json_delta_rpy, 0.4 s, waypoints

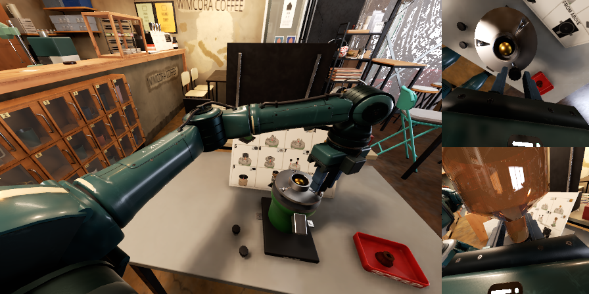R 478 -301 312, 17 98 1, 98 -17 0, 42. L 477 -53 221, 0 0 -100, 71 -71 0, 33. Base. Head 29 35. Camera 107 42 530, 72 39 -57, 48 -88 0

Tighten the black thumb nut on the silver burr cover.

{"right": {"position": {"x": -0.2, "y": 0.2, "z": 1.0}, "rotation": {"roll": 0.1, "pitch": -0.1, "yaw": 0.0}, "grip": 0.29}, "left": {"position": {"x": -0.6, "y": 0.1, "z": -0.4}, "rotation": {"roll": 0.0, "pitch": 0.2, "yaw": 36.7}, "grip": 0.14}, "head": {"pan": -0.1, "tilt": -0.1}}
